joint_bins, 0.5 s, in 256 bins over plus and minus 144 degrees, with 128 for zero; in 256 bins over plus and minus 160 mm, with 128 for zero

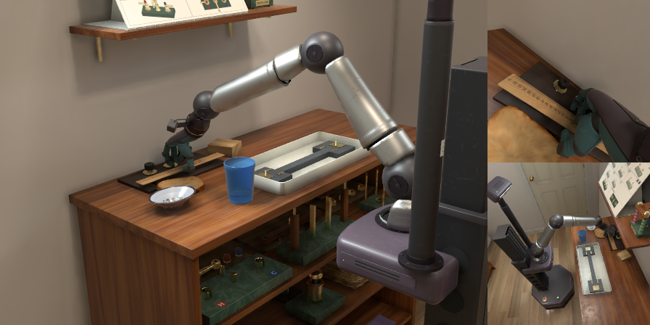R joints -4 42 12 75 -31 30 34, 707 127 21, 0 0 -100, 100 -1 0, 26, tips 17 18 107, 17 75 108, 6 44 74, -10 40 66, -22 39 59. Torso joints 506. Base. Camera -575 1205 642, 65 -68 -34, -73 -68 -3

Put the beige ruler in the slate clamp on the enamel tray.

128 128 128 128 128 128 128 48 128 132 128 128 125 128 128 128 128 128 128 128 128 128 128 128 128 128 128
